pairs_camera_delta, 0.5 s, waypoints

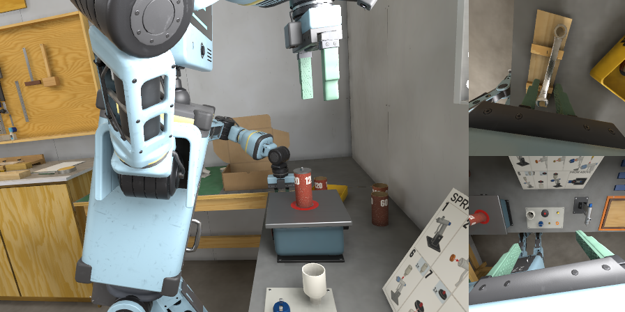R 141 -108 491, 12 97 22, 5 21 -98, 110. L 209 199 1250, 11 97 21, 98 -7 -20, 30. Base. Camera 531, -12 -97 -21

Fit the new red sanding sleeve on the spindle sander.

R: position x=+0 y=+0 z=+0 | L: position x=+2 y=+21 z=+6 rotation rx=+0.1 ry=+0.0 rz=-0.1 grip=+1 | base forward=+0 left=+0 turn_left=+0.0
